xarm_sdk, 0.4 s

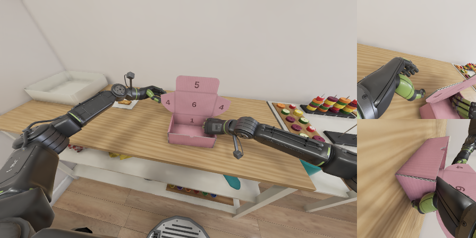R 546 -101 23, 69 -10 -72, 3 99 -11, 7, tips 14 36 124, 21 58 125, 4 58 125, -13 56 122, -28 58 109. L 639 167 136, -1 -88 -47, -100 1 0, 53, tips 15 -13 124, 21 -80 126, 4 -81 125, -13 -81 122, -28 -84 109. Base. Head 8 43. Camera 103 13 496, 72 10 -68, 14 -99 0
right.set_servo_cartesian([546.5, -101.1, 22.6, -171.4, 43.1, -175.7])
right.set_gripper_position(58)
right.move_thumb(13.9, 36.4, 123.6)
right.move_index(20.9, 57.8, 125.0)
right.move_middle(4.0, 58.2, 124.6)
right.move_ring(-12.5, 55.9, 121.6)
right.move_little(-28.0, 57.5, 108.8)
left.set_servo_cartesian([639.0, 166.8, 136.3, 179.4, -62.2, -90.0])
left.set_gripper_position(468)
left.move_thumb(15.0, -12.7, 124.1)
left.move_index(20.6, -80.4, 125.6)
left.move_middle(4.2, -80.8, 124.9)
left.move_ring(-12.8, -81.2, 121.6)
left.move_little(-28.0, -83.5, 108.9)
base.move(0.0, 0.0, 0.0)
head.move(7.9, 43.0)

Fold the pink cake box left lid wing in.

right.set_servo_cartesian([545.5, -104.2, 8.6, -170.9, 45.4, -175.1])
right.set_gripper_position(0)
right.move_thumb(15.5, 42.8, 121.1)
right.move_index(20.8, 55.1, 124.2)
right.move_middle(4.0, 57.9, 124.5)
right.move_ring(-12.3, 55.0, 120.9)
right.move_little(-27.9, 57.5, 108.8)
left.set_servo_cartesian([599.3, 149.6, 133.3, 179.2, -62.2, -89.3])
left.set_gripper_position(467)
left.move_thumb(15.1, -12.2, 124.4)
left.move_index(20.6, -80.6, 125.6)
left.move_ring(-12.1, -81.2, 121.7)
head.move(7.8, 43.0)
